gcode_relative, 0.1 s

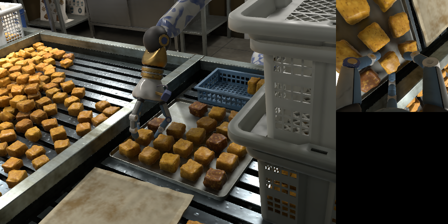R 752 -150 34, 47 3 -88, 51 -83 24, 59, tips 0 -37 146, 32 19 146, -32 19 146. Base. Camera 1372 419 590, -68 -52 -51, -56 82 -10

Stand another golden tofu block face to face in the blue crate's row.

G91 G1 X0.0 Y0.0 Z0.0 A0.0 B0.0 C0.0 S49.5
